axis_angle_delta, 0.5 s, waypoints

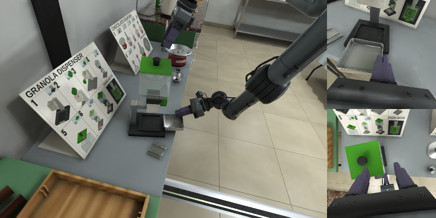R 484 80 405, 35 8 -93, 21 -98 0, 60. L 385 68 51, 85 19 -49, 22 -98 0, 2. Base. Camera 390 758 667, 8 -75 -66, -97 -20 11

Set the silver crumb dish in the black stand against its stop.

left position: 5.1 1.3 -0.4; rotation: 0.58 -0.66 0.48 1.0; gripper: 0.0
base: 0.0 0.0 0.0
